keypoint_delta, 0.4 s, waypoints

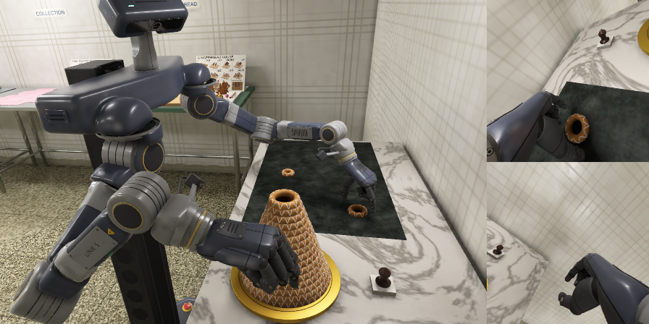R 34 375 360, 42 90 -9, 88 -43 -18, 12, tips 15 28 124, 15 67 126, 7 43 74, -10 40 66, -22 39 59. L 332 579 871, 1 100 -1, -67 2 74, 57, tips 15 2 125, 15 -96 125, 7 -43 74, -10 -40 66, -21 -39 59. Base. Camera 617, -2 43 90, 100 5 0

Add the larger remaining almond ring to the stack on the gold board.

R500500500504498499496502501t500500500i500500500m500499499r500500500l501501499 L500506499503501497497501504t500497500i500505500m500500500r500500500l500500500 B500500500
